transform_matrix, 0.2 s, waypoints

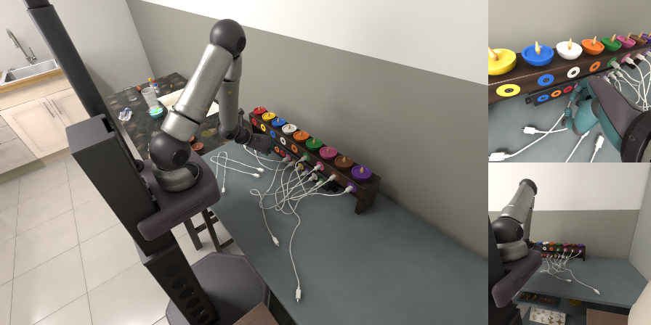R 474 130 80, 33 34 -88, 71 -70 0, 7, tips 17 31 106, 18 63 108, 6 43 74, -10 40 66, -21 39 59. Base. Camera -40 -634 801, 35 67 -65, 82 -55 -13
matrix: 0.621 0.710 0.334 0.474 0.625 -0.705 0.336 0.130 0.474 0.000 -0.881 0.080; gripper: 0.007; thumb: 0.017 0.031 0.106; index: 0.018 0.063 0.108; middle: 0.006 0.043 0.074; ring: -0.010 0.040 0.066; little: -0.021 0.039 0.059
base: 0.000 0.000 0.000

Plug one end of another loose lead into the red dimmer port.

matrix: 0.479 0.836 0.268 0.472 0.726 -0.549 0.415 0.195 0.494 -0.004 -0.870 0.049; index: 0.018 0.063 0.107; middle: 0.006 0.043 0.073
